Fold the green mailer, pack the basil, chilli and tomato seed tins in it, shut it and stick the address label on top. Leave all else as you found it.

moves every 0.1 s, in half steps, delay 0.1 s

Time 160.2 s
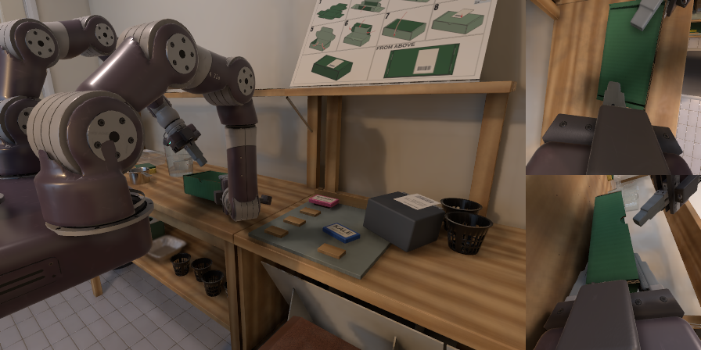C516 R471568465468512594497401512066e485493402 L452556490558581487436535431000e397462451

hold
hold
hold
R499498498498500501513 L499510498
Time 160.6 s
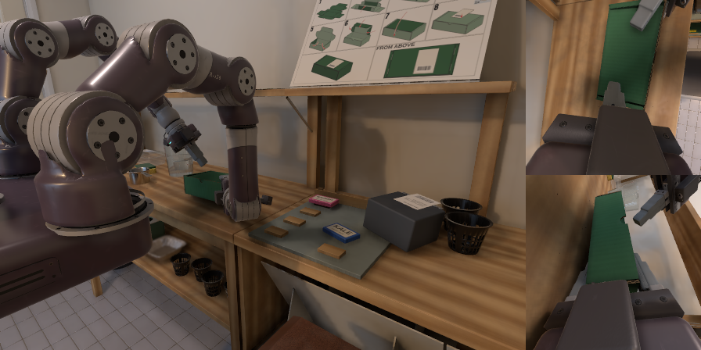C516 R472568465468512594497401512066e486493402 L452556489558581487436535431000e397462451

L499522498
R500498500500500500500 L501524497
L499522498
L499520498
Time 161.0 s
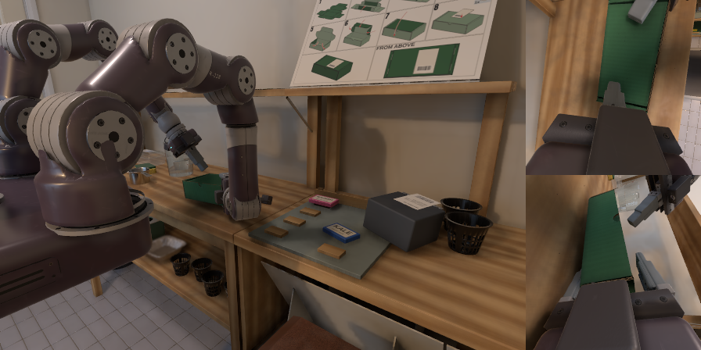C516 R472568465468513594497401513079e486492402 L452560489558581487436534431000e398464452

L499518498
L499514498
R500498496 L499508498
R502500486497500499500 L499506498
